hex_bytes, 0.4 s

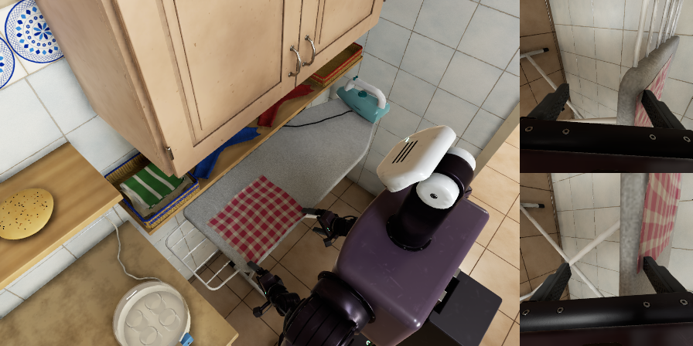R 182 1294 694, -66 56 49, -45 -83 34, 100. L -33 1293 470, -50 57 66, -35 -82 45, 101. Base. Camera 2140, -1 81 58, 100 2 0

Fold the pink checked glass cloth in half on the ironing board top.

8007A67817E98008071797C778E7637E48067EE16C800800800
